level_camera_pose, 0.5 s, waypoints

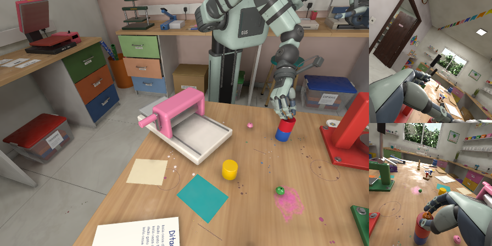R 311 363 454, 31 81 -50, -81 -6 -59, 18, tips 12 23 104, 20 51 105, 5 56 105, -8 34 54. L 524 139 645, -93 2 -38, -37 11 92, 81, tips 13 10 103, 18 -89 104, 3 -89 105, -11 -90 102. Camera 1246, -4 64 77, 100 7 0
R578591364531581450419494441018t500500500i500500500m500500500r500500500 L631535411407502462463511592081t500500500i500500500m500500500r500500500

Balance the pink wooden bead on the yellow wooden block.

R578591364531581450419494441029t500495500i500508500m500505500r500500501
